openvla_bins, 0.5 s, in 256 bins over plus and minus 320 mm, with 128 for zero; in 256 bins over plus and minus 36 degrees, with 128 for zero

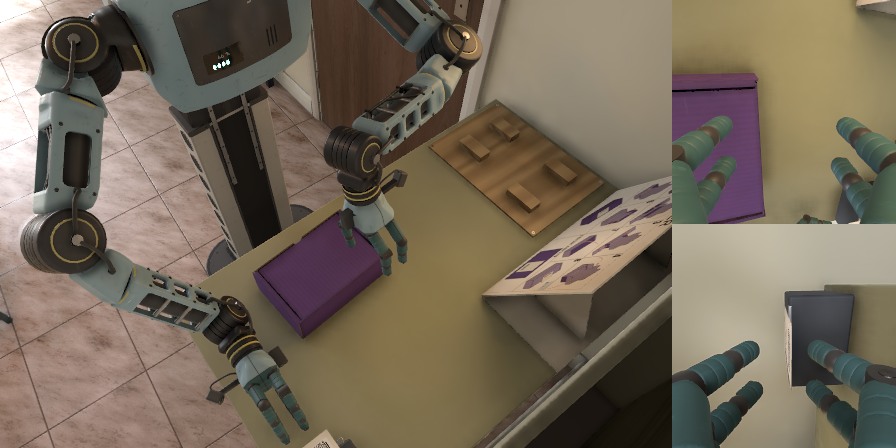R -72 325 822, 58 69 -44, 3 52 85, 36, tips 19 -26 131, 19 26 131, -19 26 131, -19 -26 131. L 71 44 915, 21 69 69, 61 46 -64, 80, tips 18 48 131, 19 -48 131, -19 -48 131, -19 48 131. Base. Camera 938, -5 -55 -83

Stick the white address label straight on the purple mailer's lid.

128 128 128 126 129 127 83 128 128 128 128 128 128 128 128 128 128 128 128 128 128 128 128 128 128 183 128 128 128 128 128 128 128 128 128 128 128 128 128 128 128
